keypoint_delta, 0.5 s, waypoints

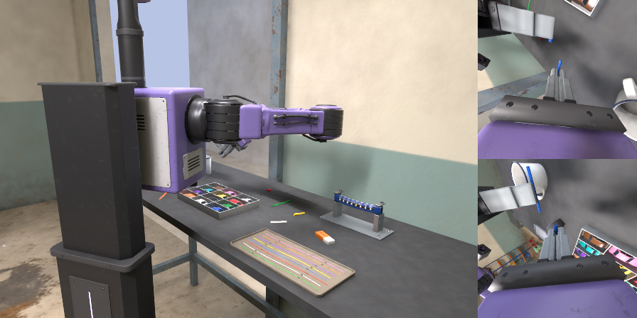R -62 297 1291, -59 73 36, 63 69 -37, 6. L -62 293 1377, 57 74 -36, -63 67 39, 3. Base. Camera 434, 0 24 97, 100 0 0

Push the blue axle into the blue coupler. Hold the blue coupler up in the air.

R503499510503502499495494504 L517504483510491495503495499 B500500500
